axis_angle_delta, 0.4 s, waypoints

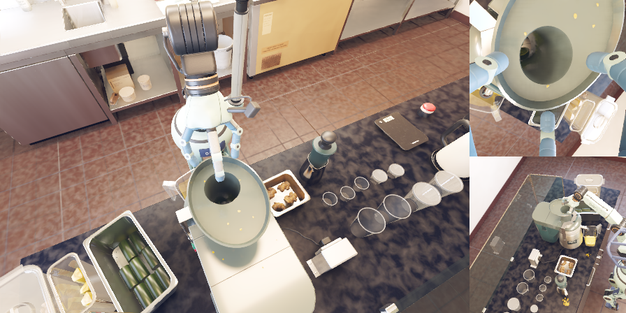R 523 -121 546, 45 -10 -89, 25 -94 23, 86, tips 0 -51 146, 44 25 146, -44 25 146. Camera 790 -197 967, -52 23 -83, 42 91 -1

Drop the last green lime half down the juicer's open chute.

position: -5.1 1.2 2.4; rotation: -0.23 -0.97 0.00 5.2; gripper: 8.9; thumb: 0.0 -0.1 0.0; index: 0.1 0.1 0.0; middle: -0.2 0.1 0.0
